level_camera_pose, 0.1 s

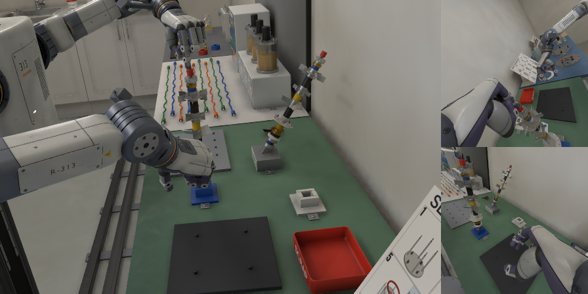R -107 409 718, -22 89 39, 87 0 49, 40, tips 15 19 125, 24 74 125, 7 74 126, -10 40 66, -22 39 60. L -99 258 995, 14 93 -34, -54 36 76, 0, tips 21 -44 80, 17 -51 126, 6 -43 75, -10 -40 66, -22 -38 60. Camera 612, -4 43 90, 100 9 0
R473602430478589539587500549040t500500500i500500500m500500500r500500500l500500500 L475565499514593466446536576000t500500500i500500500m500500500r500500500l500500500

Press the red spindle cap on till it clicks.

R474602430478589539587500549040 L475569499512594468445533577000t500500501i501506498
